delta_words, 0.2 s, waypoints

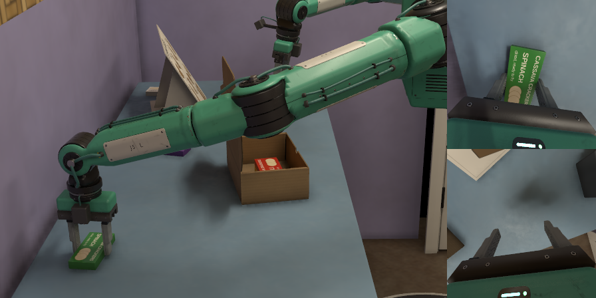R 145 573 2044, -17 98 5, 31 0 95, 87. L -297 710 1299, 0 100 1, 98 0 -17, 56. Base. Camera 727, -1 36 93, 100 4 0

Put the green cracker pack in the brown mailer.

R right 0 tipaway 0 L right 7 up 33 away 5 ccw 3 close 2 B500500500
